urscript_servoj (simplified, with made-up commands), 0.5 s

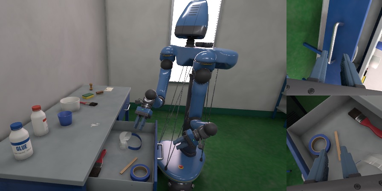R joints -46 36 90 -8 -84 -165, 573 241 220, 57 37 -74, 49 -87 -7, 28. L joints 62 -8 126 59 -108 -158, 370 374 120, 70 -42 -58, 50 -29 82, 30. Torso joints 478. Camera 940 1012 747, -43 -83 -35, -90 44 3
right: servoj([-0.7945, 0.6367, 1.5639, -0.1456, -1.4703, -2.8712])
right: rq_move(179)
left: servoj([1.0824, -0.1390, 2.1981, 1.0292, -1.8812, -2.7555])
left: rq_move(175)
set_torso([0.478])

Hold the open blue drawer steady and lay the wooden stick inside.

halt
